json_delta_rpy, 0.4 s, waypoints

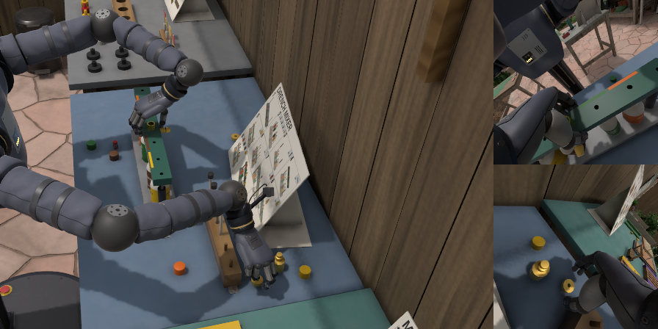R 655 -409 39, 0 0 -100, 35 -94 0, 53, tips 15 13 125, 24 81 126, 6 81 125, -10 40 66, -21 39 59. L 467 63 188, -4 11 -99, 100 -5 -5, 42, tips 15 -15 124, 20 -72 126, 4 -72 125, -12 -73 122, -27 -72 109. Base. Camera 315 -1221 1129, 26 72 -64, 96 -29 5

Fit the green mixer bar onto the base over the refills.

{"right": {"position": {"x": -0.1, "y": -0.1, "z": 0.0}, "thumb": {"thumb_x": 0.0, "thumb_y": -0.6, "thumb_z": -0.1}, "index": {"index_x": 0.0, "index_y": 0.2, "index_z": 0.0}, "middle": {"middle_x": 0.0, "middle_y": -0.1, "middle_z": 0.0}, "ring": {"ring_x": -0.1, "ring_y": -0.4, "ring_z": -0.5}, "little": {"little_x": 0.3, "little_y": 0.1, "little_z": -0.8}}, "left": {"position": {"x": 1.3, "y": -0.2, "z": -6.2}, "rotation": {"roll": -0.1, "pitch": 0.1, "yaw": 0.0}, "grip": 0.28, "thumb": {"thumb_x": 0.6, "thumb_y": -32.7, "thumb_z": -8.9}, "index": {"index_x": -0.4, "index_y": 19.8, "index_z": -5.2}, "middle": {"middle_x": -0.1, "middle_y": 9.8, "middle_z": -3.7}, "ring": {"ring_x": -0.2, "ring_y": 3.1, "ring_z": -0.8}, "little": {"little_x": 0.1, "little_y": 1.3, "little_z": -0.1}}}
